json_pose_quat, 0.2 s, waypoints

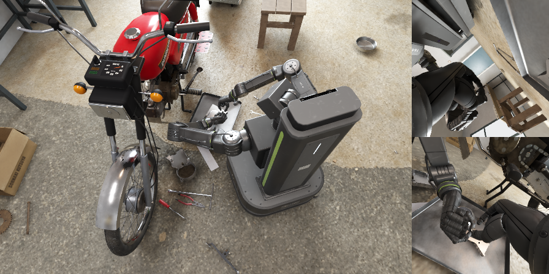R 452 136 183, -21 16 -97, 61 80 0, 7, tips 13 25 105, 13 53 105, 5 37 63, -8 34 56, -18 33 50. L 454 134 147, 76 -65 -7, 65 76 0, 0, tips 15 -33 90, 16 -46 92, 6 -37 57, -8 -34 51, -18 -34 46. Base. Camera -435 403 1551, 47 -7 -88, -28 -96 -7
{"right": {"position": [0.452, 0.136, 0.183], "rotation": [0.125, -0.317, -0.939, -0.043], "gripper": 0.007, "thumb": [0.013, 0.025, 0.105], "index": [0.013, 0.053, 0.105], "middle": [0.005, 0.037, 0.063], "ring": [-0.008, 0.034, 0.056], "little": [-0.018, 0.033, 0.050]}, "left": {"position": [0.454, 0.134, 0.147], "rotation": [0.638, 0.253, 0.688, -0.237], "gripper": 0.000, "thumb": [0.015, -0.033, 0.090], "index": [0.016, -0.046, 0.092], "middle": [0.006, -0.037, 0.057], "ring": [-0.008, -0.034, 0.051], "little": [-0.018, -0.034, 0.046]}, "base": [0.000, 0.000, 0.000]}

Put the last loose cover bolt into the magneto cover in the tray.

{"right": {"position": [0.451, 0.138, 0.178], "rotation": [0.112, -0.245, -0.963, -0.023], "gripper": 0.008, "index": [0.013, 0.054, 0.105], "middle": [0.005, 0.036, 0.063]}, "left": {"rotation": [0.639, 0.251, 0.688, -0.236], "thumb": [0.015, -0.036, 0.089], "index": [0.016, -0.044, 0.090]}, "base": [0.000, 0.000, 0.001]}
